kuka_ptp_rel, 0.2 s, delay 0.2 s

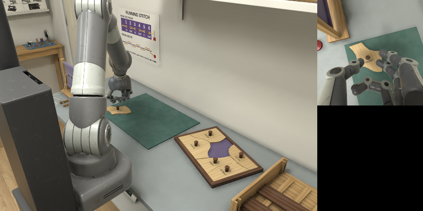R joints -44 27 -1 111 23 25 32, 468 453 85, 15 39 -91, 94 -35 1, 32, tips 0 -29 176, 30 33 178, 0 27 178, -30 -25 119. Torso joints 691. Camera -224 -632 733, 59 65 -48, 74 -67 -1

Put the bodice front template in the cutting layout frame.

PTP_REL {A1 0.70, A2 0.96, A3 0.93, A4 -0.37, A5 0.41, A6 -0.52, A7 -1.20}
GRIP(32.6)
